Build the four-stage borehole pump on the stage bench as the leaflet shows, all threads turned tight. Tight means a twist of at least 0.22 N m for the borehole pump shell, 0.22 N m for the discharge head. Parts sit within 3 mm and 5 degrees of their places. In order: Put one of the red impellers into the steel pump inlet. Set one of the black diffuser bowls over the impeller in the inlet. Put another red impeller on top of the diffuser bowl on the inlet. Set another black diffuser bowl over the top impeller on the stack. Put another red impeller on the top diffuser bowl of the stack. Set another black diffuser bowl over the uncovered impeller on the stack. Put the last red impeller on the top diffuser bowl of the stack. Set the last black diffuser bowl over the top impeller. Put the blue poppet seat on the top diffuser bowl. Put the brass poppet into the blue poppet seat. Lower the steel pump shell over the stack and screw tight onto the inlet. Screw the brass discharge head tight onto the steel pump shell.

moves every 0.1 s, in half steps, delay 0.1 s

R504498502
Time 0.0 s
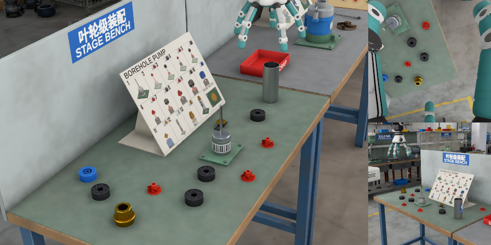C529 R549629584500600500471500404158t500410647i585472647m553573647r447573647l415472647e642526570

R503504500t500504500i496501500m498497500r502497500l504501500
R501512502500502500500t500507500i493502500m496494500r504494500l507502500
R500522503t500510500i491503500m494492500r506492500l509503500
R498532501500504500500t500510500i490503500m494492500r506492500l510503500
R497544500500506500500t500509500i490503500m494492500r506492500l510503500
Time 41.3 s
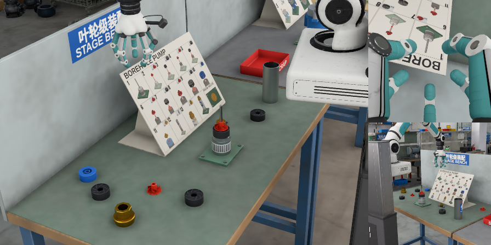C529 R454664639500600500408500460065t500459647i538487646m524533647r477533646l461487646e538549610

hold
hold
hold
hold
R497494487500496500500t500499500i502499500m501502500r499501500l499500500
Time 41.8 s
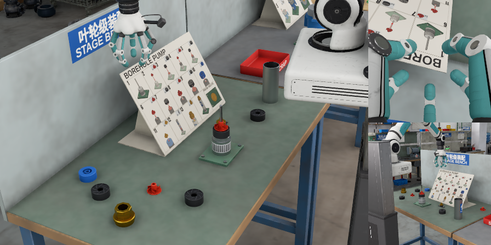C529 R453664639499600500408499460065t500459647i538487646m524533647r477533646l461487646e537549611

R492486468500492500500t500495500i505498500m503504500r496504500l495498500
R484486443500486500500t500492500i509497500m505507500r495507500l492497500
R477492423500482500500t500493500r495506500
R474506412500480500500i505499500
R473520411500480500500
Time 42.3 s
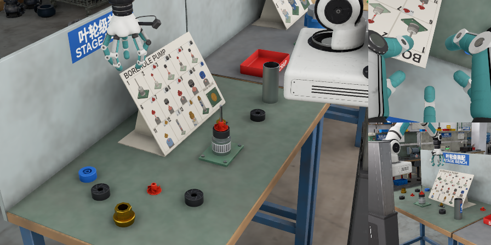C529 R449662628500600500413500451079t500452647i545485646m528538647r472538646l455485647e536549606

R474534415498480501500
R475542420498478501500
R477552423500478500500
R477558425500478500500
R478562430498478501500
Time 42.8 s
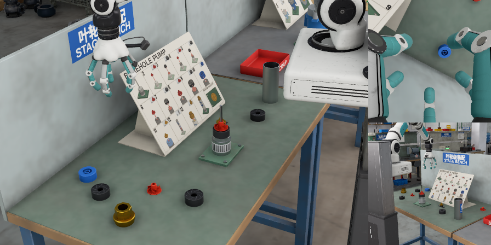C529 R441672604500600501424500435082t500451647i547485646m529540647r471540646l453485646e528556596

R479564431498478501500
R481564433500480503500
R481566433500478503500
R479564431498478501500
R478566433500478500500
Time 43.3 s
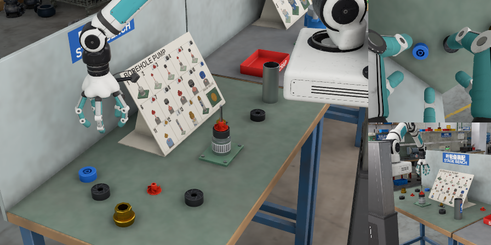C529 R435691584499600501440500420082t500451647i547485646m529540647r471540646l453485646e519569588

R480568436500480500500
R483570442498480501500
R488568458500482503500
R494564474500486503500
R498548488
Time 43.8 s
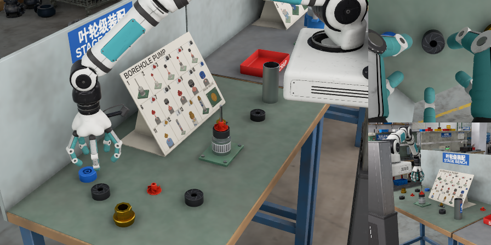C529 R429710568500600501456501410082t500451647i547485646m529540647r471540646l453485646e511588579

R500532497
R501514502
hold
hold
hold
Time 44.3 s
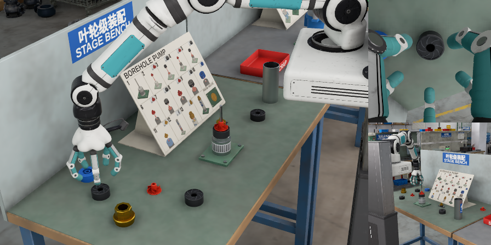C529 R428718566499600500459500409082t500451647i547485646m529540647r471540646l453485646e510595578

hold
R504510502t500504500i497501500m498497500r502498500l503501500
R506524501t500505500i495501500m497496500r503496500l505502500
R507536502t500505500m497496500
R507542502t500505500i495501500m497496500r503496500l505502500
R507544502t500505500i496502500m497496500r503496500l505502500
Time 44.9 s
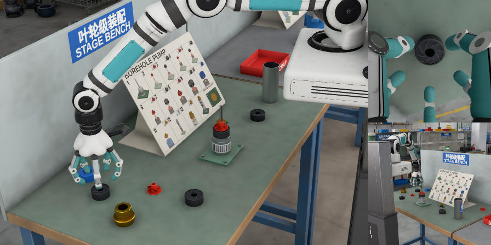C529 R429723566499600500459500409075t500455647i543486646m527537647r473537646l457486647e509598578

R504540502t500505500i496502500m497496500r503496500l505502500
R503530500t500505500i496502500m497496500r503496500l505501500
R503522500t500505500i496501500m497496500r503496500l505501500
R501510502t500505500i496501500m497496500r503496500l505501500
R504502502t500505500i496501500m497496500r503496500l504502500
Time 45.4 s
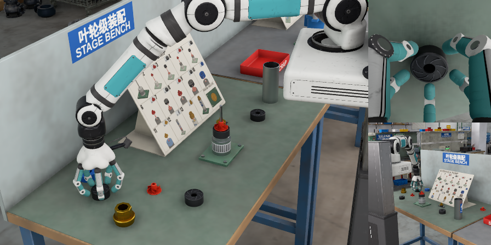C529 R429734566499600500459500409060t500463647i538488646m522531647r477532646l464488647e508607578

Rt500505500i496501500m497496500r503496500l504502500
Rt500505500i496501500m497496500r503496500l504502500
Rt500501500i496501500m500499500r500500501l505501500
Ri496502500l500500499
Rt500500499i496502500r500500499l500500499
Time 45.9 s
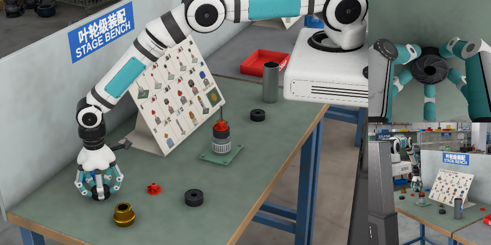C529 R429734566499600500459500409052t500467647i532490647m520528647r480528647l468490647e508607578

Rt500505498i497501499m496495498r503495498l505502498
Rt500509497i492502497m492490496r507490496l512504496
Rt500512496i487504494m489486493r510486494l517505494
Rt500512496i486504494m489486493r510486494l517505494
hold
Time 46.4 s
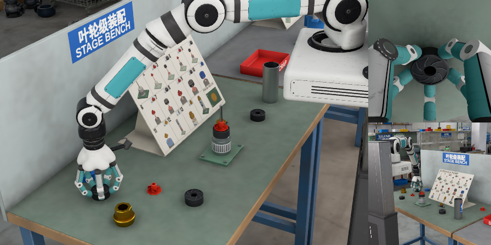C529 R429734566499600500459500409049t500469647i530490646m519526647r481527646l469490646e508607578

hold
R504478502
R508458504t500512495
R523440512
R543432524500502500500
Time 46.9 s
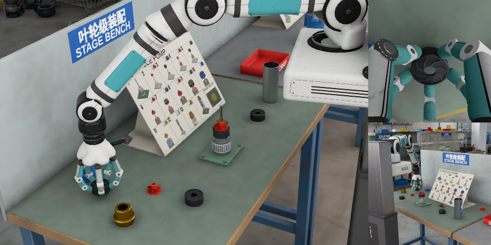C529 R430729567499600500459500409049t500469647i530490646m519526647r481527647l469490647e509602578

R563436536
R578448544499502498500
R584454547500504497500
R585454546
R585454546500502500500
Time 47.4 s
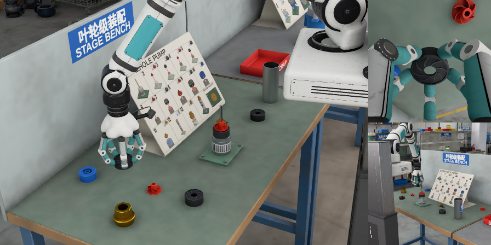C529 R449714577499600500456500410049t500469647i530490646m519526647r481527647l469491647e515576583

R587454548500504500500
R585454546
R584454547500502497500
R584456547500502497500
R585456546
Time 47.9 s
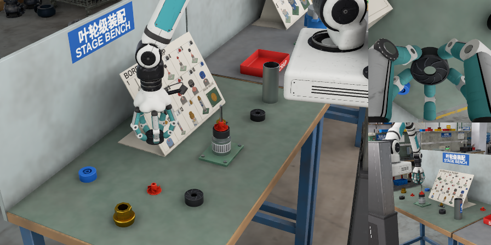C529 R472701590499600500454500411049t500469647i530490646m519526647r481527647l469491647e528555590

R585456546500504500500
R585456546
R588460549502502499500
R588466549502502499500
R589474551499504498500i486505494l517504493
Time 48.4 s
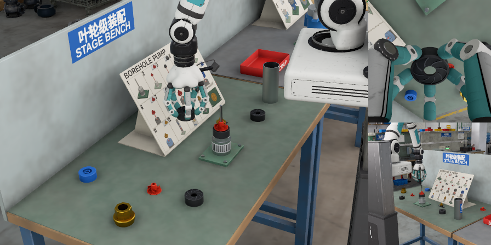C529 R496690603499600500452500412049t500469647i530490646m519526647r481527647l469491647e544540596

R589482551
R582488546502502499500
R572492539
R553496529
R537498519
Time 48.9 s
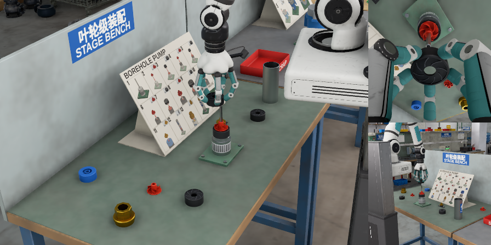C529 R517687615499600500450500413049t500469647i530490646m519526647r481527647l469490647e559532602

R519498510
hold
hold
hold
hold
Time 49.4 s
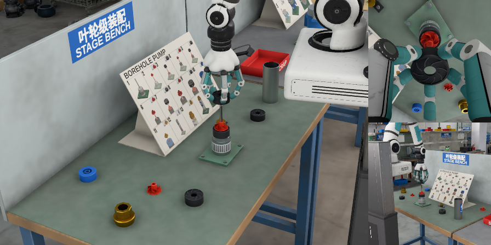C529 R520687617499600500450500413049t500469647i530490646m519526647r481527647l469490647e561531603

R501516502m489487493r508486493
R500536500
R498550501
R498558501
R501560502
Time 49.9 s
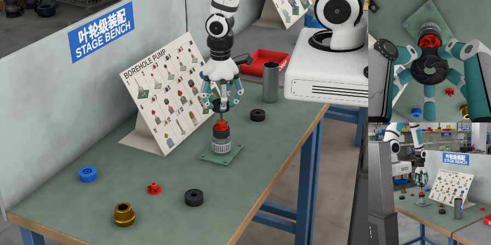C529 R520695617500600500450500413048t500469647i530490646m519526646r480527646l469490647e553536605

R504558502
R504546502
R503534500
R503524500
R503520500
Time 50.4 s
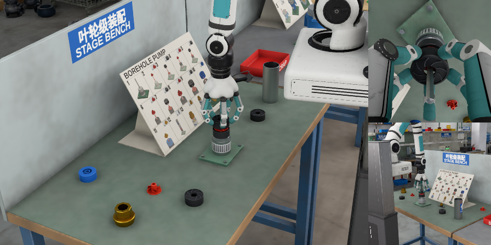C529 R520709617500600500450500413048t500469647i530490646m519526646r480527646l469490647e540546610

R501510502
Ri486503494m490487494r509487494
R503502500
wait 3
R503500500t500509497i489502496m492490496r507490496l513504495
Rt500503499i496501499m497497499r502497499l504501499
Rt500499500i501500500m500501500r499500500l500499500
Rl499500500
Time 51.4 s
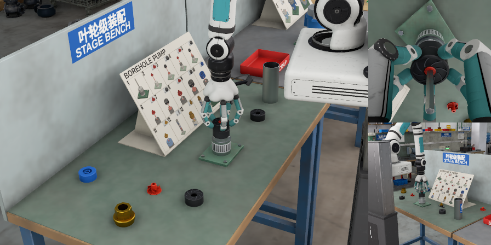C529 R520710617499600501450500413050t500468647i530490646m519527647r480527647l469490647e538548610

R501500502t500499500i501500500m500501500r500501500
R501496502m501500500r500501500
R503480500t500497500i503499500m502502500r499502500l498499500
R503460500t500492500i507497500m504505500r496505500l494498500
R503432500i508497500
R500414497i504498500r498503500
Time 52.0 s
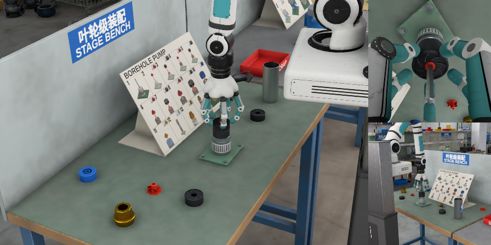C529 R520706617499600500450500413057t500464647i534489646m522530647r478530647l466489647e542545609

R485416482t500499500m501501500
R462432464500502500500
R440466446499504498500
R428496435499506498500
R425516432
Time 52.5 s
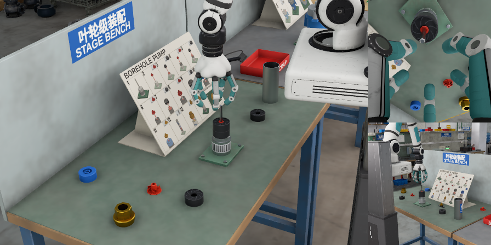C529 R512688609499600501449500414065t500459647i539487646m524533647r476533647l462488647e555534599

R427528434498504501500
R431538435498506501500
R433544439
R436550442498504501500
R439554442498506501500
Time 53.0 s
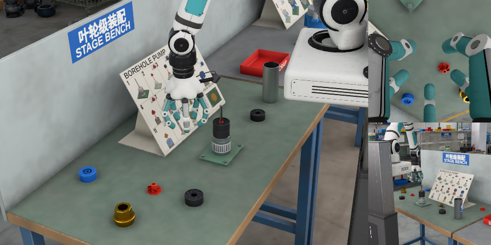C529 R491697590500600501445501416065t500459647i539487646m524533647r476533647l462488647e539544590

R440556443
R438554445500504503500
R445548450500504503500
R453542456
R466530468498502501500
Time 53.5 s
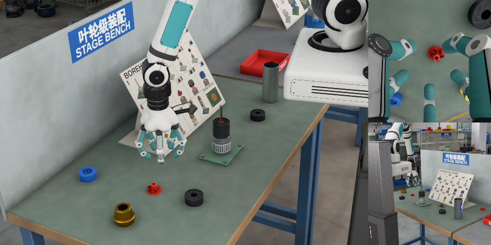C529 R474712575500600501441501419065t500459647i539487646m524533647r476533647l462488647e524561581

R478518480
R491508492
hold
hold
hold
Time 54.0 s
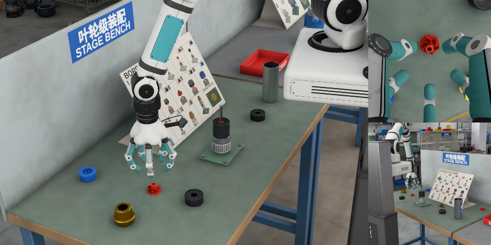C529 R468717569500600500441500419065t500459647i539487646m524533647r476533647l462488647e520567578

R503510500t500505500i497501500m497496500r502497500l504501500
R503524500t500506500i496502500m496495500r503496500l506502500
R501536502t500506500i496502500r503496500
R501544502t500506500i496502500m496495500r503496500l506502500
R501544502t500506500i496501500m497495500r503496500l506502500
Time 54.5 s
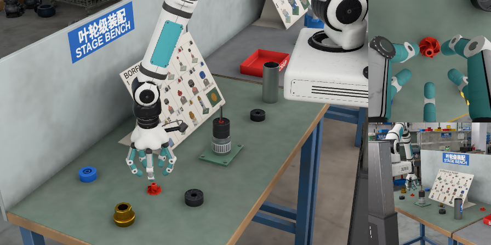C529 R468722569500600500441500419056t500465647i535488646m521529647r478530647l466489647e518571578

R503540500t500506500i496501500m497495500r503496500l506502500
R504532502t500506500i496501500m496495500r503496500l506502500
R504522502t500506500i496501500m496495500r503496500l506502500
R501510502t500506500i496502500m496495500r503496500l506502500
Rt500506499i496502500m496495499r503496499l506502499
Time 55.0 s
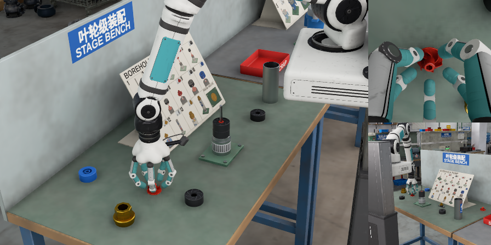C529 R468733569500600500441500419040t500474647i530490646m516522647r482524647l474492647e515579577

Rt500506499i496502500m496495499r503496499l506502499
Rt500506500i495501500m497495500r503496500l506502500
Ri495501500m497496500
Rt500504500i495501500m497496500r502497500l505501500
Rt500505500i495502500m497495500r503496500l506502500
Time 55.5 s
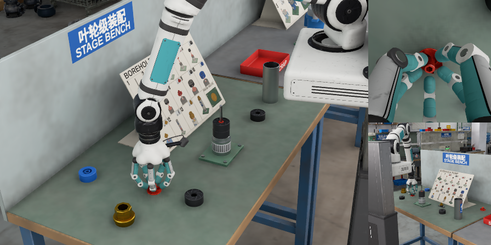C529 R468733569500600500441500419024t500483647i524492647m511515647r486519647l482494647e514580577

Rt500505500i495502500m497495500r503496500l506502500
Rt500505500i495502500m497495500r503496500l506502500
Rt500500499i495502500m499499499r503496500l501500499
Ri495502500r503496500
Ri495502500r503496500
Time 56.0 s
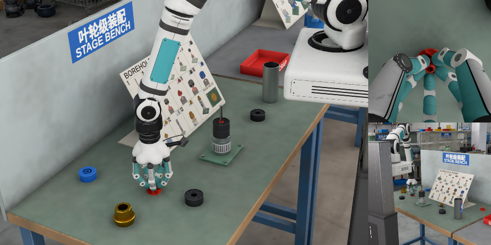C529 R468733569499600500441500419014t500487648i517495647m509512648r490514647l487496648e515580577

Ri494501500r501499500
Ri498500499m498498499r501499499l502501499
Rt500505498i494502496m495494496r505494496l508503496
Rt500508496i489504493m492489493r508489493l513505493
Rm492490493l512504493
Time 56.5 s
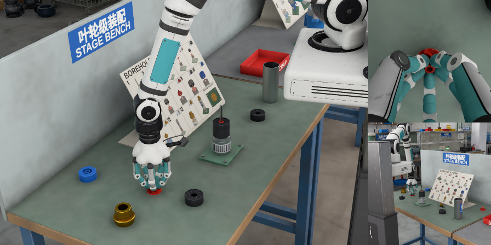C529 R468733569500600500441500419013t500486647i513496647m509512647r491512647l486495647e514580577

Rm493491494
Ri490504494
hold
R501496502t500507496
R501482502
R505462503t500508496i489504493m492490493r508490493l512504493
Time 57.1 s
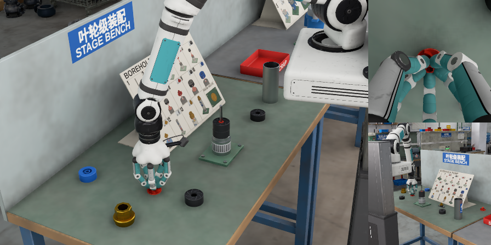C529 R468733569500600500441500419011t500487646i513496647m509511647r492511647l487496647e514580577

R515442511500496500500r508489493
R525428521500492500500
R541426536500492500500l513504493
R554432549500492500500t500508495i488505493m491490493r508489492l513504492
R559436552500490500500t500509495i487505492m490488492r509487491l515504491
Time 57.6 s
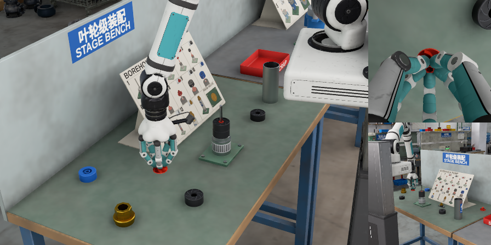C529 R475716575499600500445500417011t500487646i513496646m509511647r492511647l487496647e521565580

R559436552500490500500t500510494i486505491m490488491r510487490
R559436552500492500500l515505491
R559436552502492499500
R559438552502490499500
R560442554499490498500
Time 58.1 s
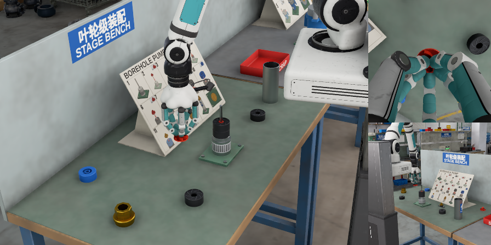C529 R490699590499600500453500412011t500487646i512496646m508511647r492511647l488496647e536547589

R564448558499492498500
R567456561502492499500
R568464563502490499500
R571474563502490499500
R564484558502494499500
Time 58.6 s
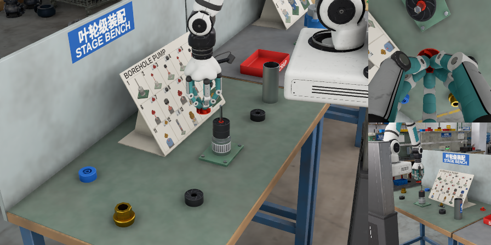C529 R508686606499600500461499408011t500487646i512496646m508511647r492511647l488496647e554534597

R555490550500496500500
R541496536
R528498524502498499500
R513498513
hold
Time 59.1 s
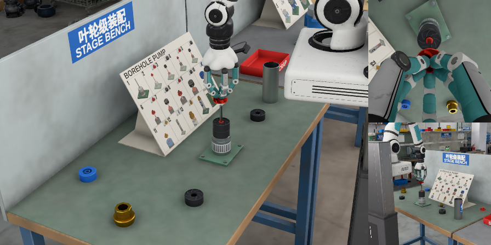C529 R520685616499600500464500407011t500487646i512496646m508511647r492511647l488496647e562531602

hold
R503500500i487506492
R503502500
R503510500498502504500
R504518502498502507500
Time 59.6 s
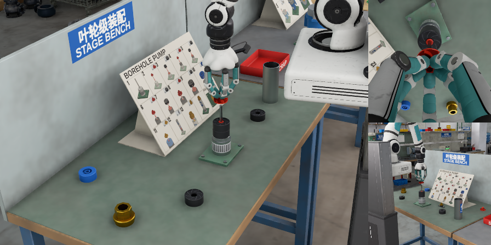C529 R520686616499600500464500407011t500487646i513496646m508511647r492511647l488496647e562531602

R505522503498502504500
R504524502
R501532502
R501540502
R503546500
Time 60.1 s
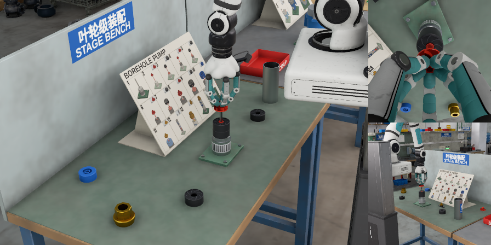C529 R520693616497600499463498407011t500487646i513496646m508511647r492511647l488496647e556534605

R503546500
R501538502
R503524500
R503510500
hold
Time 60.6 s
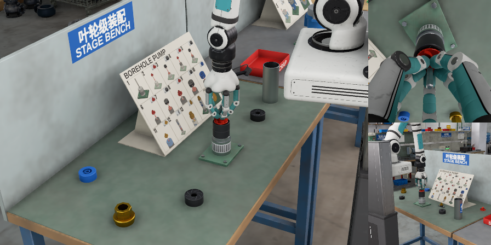C529 R520703616497600499463498407011t500487646i513496646m508511647r492511647l488496647e545542609

hold
Rt500505498i493503497m495494496r505493496l508502496
R501498502t500499500i499500500m500499500r500499500l501500500
Ri501500500m500501500r500501500l499500500
Rm500501500r500501500
Rt500500499i501500499m500501499r500501499l499500499
R503496500t500499499r499501499
R503480500t500495499i505499499m503504499r497504499l495498499
R504460502t500490501i508497500m506508500r495507500l492497500
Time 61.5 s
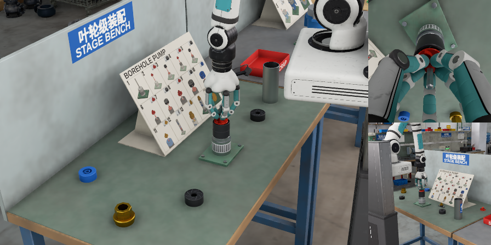C529 R520703617497600499463498407015t500485646i515495646m509513647r491513647l485495647e545542609

R510436512500502500500t500488501i511496500m507509500r494509500l489497500
R519424526500506500500t500488501i512496501m507510501r493509501l488497501
R536448553500508500500t500489500i512496500m506509500r493509500l488496500
R552484579499510498500t500489500i511496500m507509500r493510500l488496500
R556510592500510497500t500489500i511496500m507509500r493510500l489496500
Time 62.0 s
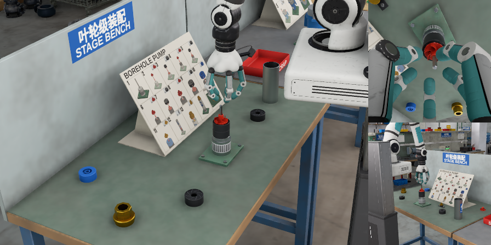C529 R524689622496600499459498409044t500469646i528491646m517524647r483523647l472491647e561532607

R557524590500510497500t500489500i511496500m507510500r493510500l489496500
R556536586502510499500t500489500i512496500m507510500r493510500l489496500
R553546583502510499500t500491500i510497500m506508500r494508500l491497500
R551556577502510499500l494498500
R548562577503510497500
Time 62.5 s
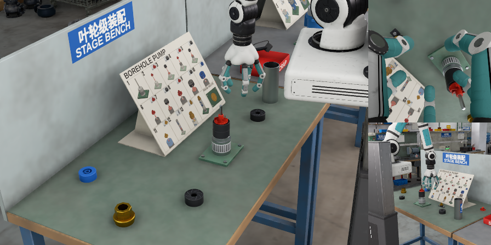C529 R539696646498600499451498413077t500453647i544485646m527537647r473537647l456486646e563537624

R549566574503510497500
R547564572502510499500
R544558565502510499500
R539550556502508499500
R529536541
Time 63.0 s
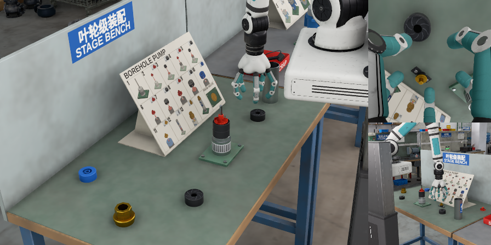C529 R551712666499600499442499418083t500450647i547485646m529540646r471540647l454485646e564551646

R519524526
R509510511
R504502502
hold
hold
